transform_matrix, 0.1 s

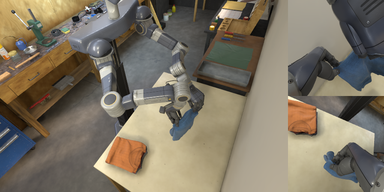R 537 -266 1078, 41 -17 -90, -83 35 -45, 2, tips 19 32 125, 22 50 126, 4 48 126, -12 47 122, -27 49 109. L 591 -142 1078, 20 -9 -98, -90 38 -21, 2, tips 10 -33 124, 21 -49 125, 4 -52 128, -12 -47 122, -28 -49 109. Base. Camera 715 -729 1859, -41 53 -75, 85 51 -10
right matrix: -0.387 -0.826 0.411 0.537 -0.922 0.347 -0.171 -0.266 -0.001 -0.445 -0.895 1.078; gripper: 0.002; thumb: 0.019 0.032 0.125; index: 0.022 0.050 0.126; middle: 0.004 0.048 0.126; ring: -0.012 0.047 0.122; little: -0.027 0.049 0.109
left matrix: -0.389 -0.900 0.196 0.591 -0.921 0.380 -0.086 -0.142 0.003 -0.214 -0.977 1.078; gripper: 0.002; thumb: 0.010 -0.033 0.124; index: 0.021 -0.049 0.125; middle: 0.004 -0.052 0.128; ring: -0.012 -0.047 0.122; little: -0.028 -0.049 0.109
base: 0.000 0.000 0.000

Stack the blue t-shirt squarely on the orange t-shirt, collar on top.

right matrix: -0.347 -0.830 0.436 0.543 -0.938 0.307 -0.162 -0.277 0.000 -0.465 -0.885 1.078; gripper: 0.000; thumb: 0.021 0.074 0.103; index: 0.018 0.026 0.113; middle: 0.005 0.036 0.118; little: -0.028 0.049 0.109
left matrix: -0.348 -0.914 0.208 0.592 -0.938 0.339 -0.077 -0.151 0.000 -0.222 -0.975 1.078; gripper: 0.000; thumb: 0.021 -0.074 0.103; index: 0.018 -0.026 0.113; middle: 0.005 -0.035 0.118; ring: -0.012 -0.048 0.122
